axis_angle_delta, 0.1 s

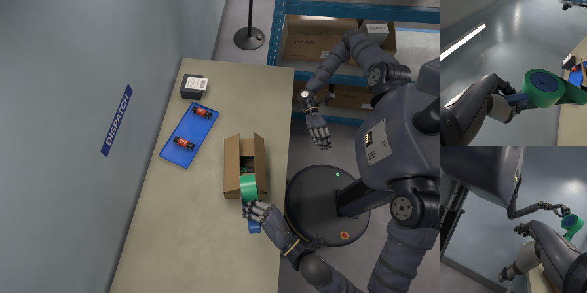R 206 -114 148, -33 69 -64, 1 68 73, 96, tips 15 -12 123, 21 106 124, 4 106 126, -13 106 122, -28 105 102. L 524 255 396, 78 -28 -56, -19 74 -64, 16, tips 15 -30 124, 20 -61 125, 4 -62 125, -12 -57 121, -28 -57 109. Base. Camera 554 393 1164, 10 -41 -91, -99 -9 -7

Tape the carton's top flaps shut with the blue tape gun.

right position: 0.0 0.0 0.0; rotation: -0.34 -0.94 0.00 0.3; thumb: 0.0 0.5 0.0; index: 0.0 -0.4 0.1; middle: 0.0 -0.3 0.0; ring: 0.0 -0.2 0.0; little: 0.0 -0.2 0.1
left position: -0.1 -0.2 0.1; rotation: -0.99 -0.13 0.01 0.4; gripper: 0.1; thumb: 0.6 -3.5 -1.5; index: 0.0 1.9 -0.9; middle: 0.0 1.2 -0.5; ring: -0.1 0.1 0.0; little: 0.1 0.1 0.0
base: 0.0 0.0 0.0
